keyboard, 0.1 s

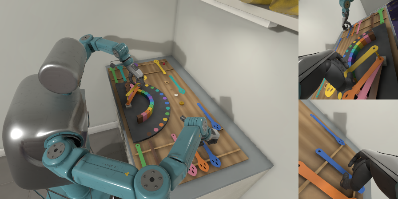R 271 682 444, 0 100 0, 95 0 31, 13, tips 18 27 107, 17 67 108, 6 43 74. L -69 614 801, 0 100 -1, -89 0 46, 7, tips 18 -31 106, 18 -61 107, 7 -44 70. Base. Camera 719, 1 67 74, 100 -1 0

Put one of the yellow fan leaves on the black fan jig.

R> x1 L> a1 f4 w1 x2
